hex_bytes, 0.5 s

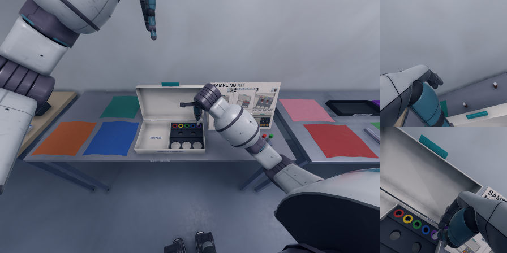R 45 528 519, 0 100 0, 0 0 100, 5, tips 22 46 153, 31 66 154, 6 75 154. L -155 143 637, 0 100 -1, 24 -1 -97, 119, tips 22 14 152, 30 -130 154, 6 -130 154. Base. Head -14 50. Camera 673, 0 77 64, 100 0 0

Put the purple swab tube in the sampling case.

7C4897875800800800FFF800800800800800800800800800800800800800800800000800800800800800800800800800800800800800800
